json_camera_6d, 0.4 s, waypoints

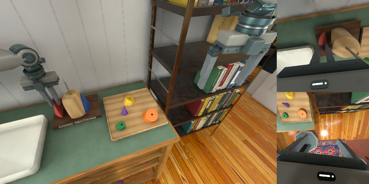R 280 -32 435, 0 74 67, 99 -9 10, 128. L -423 55 647, 0 74 68, 94 -23 25, 20. Base. Camera 578, 0 -74 -67
{"right": {"position": [0.280, -0.032, 0.435], "rotation": [-0.135, -0.667, 0.733, 0.991, -0.094, 0.097], "gripper": 0.128}, "left": {"position": [-0.423, 0.055, 0.647], "rotation": [-0.339, -0.636, 0.693, 0.941, -0.228, 0.251], "gripper": 0.020}, "base": [0.000, 0.000, 0.000]}

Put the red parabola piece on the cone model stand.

{"right": {"position": [0.281, -0.031, 0.435], "rotation": [-0.136, -0.667, 0.733, 0.991, -0.093, 0.099], "gripper": 0.128}, "left": {"position": [-0.421, 0.070, 0.660], "rotation": [-0.339, -0.636, 0.693, 0.941, -0.227, 0.252], "gripper": 0.015}, "base": [0.000, 0.000, 0.000]}
